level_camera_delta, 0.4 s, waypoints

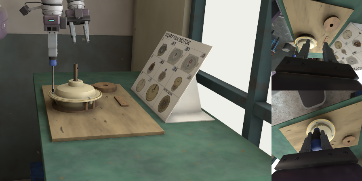R -264 216 1183, 1 100 0, -17 0 98, 27. L -209 209 1442, 20 89 -40, 95 -9 29, 42. Base. Camera 1238, 2 27 96, 100 -6 0

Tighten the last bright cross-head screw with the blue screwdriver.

R498503500501611501473 L500500500
